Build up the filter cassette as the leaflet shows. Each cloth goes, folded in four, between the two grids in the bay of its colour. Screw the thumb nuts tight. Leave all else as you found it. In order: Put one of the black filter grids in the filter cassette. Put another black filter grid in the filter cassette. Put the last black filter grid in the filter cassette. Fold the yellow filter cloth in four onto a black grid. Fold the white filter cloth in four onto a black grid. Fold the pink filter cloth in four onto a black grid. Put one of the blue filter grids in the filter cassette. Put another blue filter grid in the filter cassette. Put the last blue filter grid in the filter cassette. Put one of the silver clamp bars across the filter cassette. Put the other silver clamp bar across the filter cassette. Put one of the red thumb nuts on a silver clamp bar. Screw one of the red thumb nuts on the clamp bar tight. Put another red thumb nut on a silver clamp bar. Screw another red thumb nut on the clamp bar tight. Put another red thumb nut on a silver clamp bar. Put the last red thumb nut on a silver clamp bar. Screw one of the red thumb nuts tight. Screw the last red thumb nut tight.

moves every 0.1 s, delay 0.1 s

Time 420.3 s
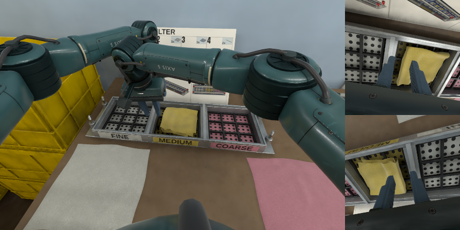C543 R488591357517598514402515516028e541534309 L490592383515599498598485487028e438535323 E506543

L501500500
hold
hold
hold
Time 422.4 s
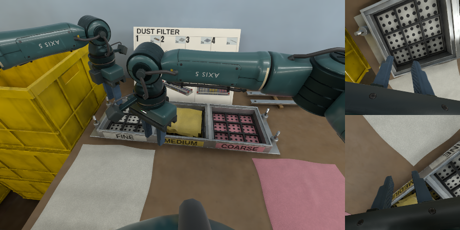C543 R490589326500600500425500566034e563534311 L450587365500600500573500431034e401530309 E506543

R497504483500517500500 L473503469500518500503
R497505483500517500500 L473504467500517500500
R496505484500517500500 L474505465499517500500
R496506485499518500500 L475506464499517500500e473502469
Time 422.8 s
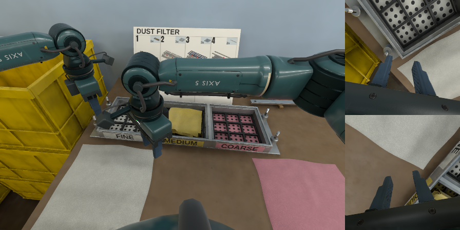C543 R489591319500600500444500583037e563535311 L439589352500600500553500415037e387532297 E506543

R496507486499518500500 L478507463499517500500e475502468
R496507486500517500503 L481507463500517500500
R496507487500517500500 L484509463500518500503
R496509487500517500500 L487510463499518500500
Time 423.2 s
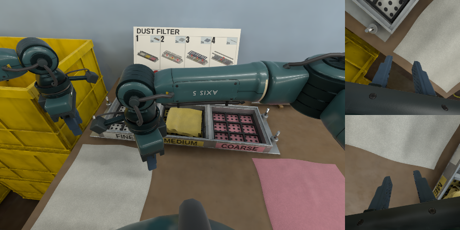C543 R487593314500600500467500594040e562536311 L430592336500600501529501404040e377534283 E506543

R496511488500517500500 L491512465499517500500
R495514489500517500500 L494514467500516500500
R494519490500517500500 L495521468500515500500
R494524491499517500500 L497528470499514500500
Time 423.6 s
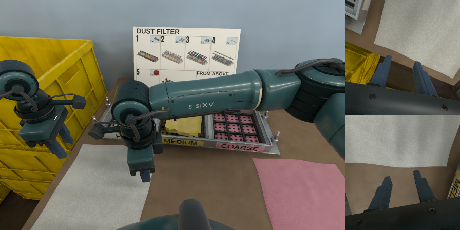C543 R485599309500600500492500600040e559539311 L427598322500600501506501400040e371537272 E506543

R494524492499514500500 L498529475499512500500
R495521494500511500500 L498525480500510500500
R496515496501508500500 L498518487500506500500
R498509498500505500500 L499511492500504500500
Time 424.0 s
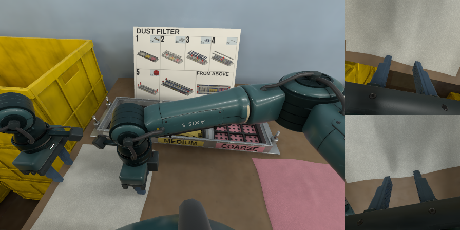C543 R483608306500600500509500600040e557544311 L426609313500600500491500400040e370539266 E506543

R499504499 L500505496
hold
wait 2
R500501501 L500501500
R500503501 L500503500
